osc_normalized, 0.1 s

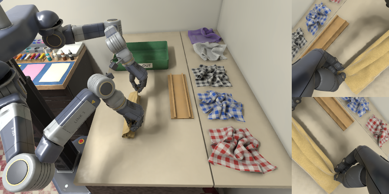R 487 -192 62, -21 -4 -98, 96 20 -21, 0, tips 15 40 125, 22 52 126, 5 53 126, -13 47 122, -27 49 110. L 494 11 69, -21 4 -98, -96 20 21, 0, tips 19 -49 121, 21 -61 127, 5 -47 121, -12 -49 122, -28 -52 109. Base. Camera 602 -637 641, -7 71 -70, 100 4 -7

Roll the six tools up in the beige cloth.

[0.022, 0.000, -0.008, -0.006, 0.013, 0.000, 1.00, 0.000, 0.000, 0.000, 0.000, 0.000, 0.000, 0.000, 0.000, 0.000, 0.000, 0.000, 0.000, 0.000, 0.000, 0.000, 0.019, -0.002, -0.011, 0.007, 0.017, 0.000, 1.00, 0.000, 0.000, 0.000, 0.000, 0.000, 0.000, 0.000, 0.000, 0.000, 0.000, 0.000, 0.000, 0.000, 0.000, 0.000, 0.000, 0.000, 0.000]
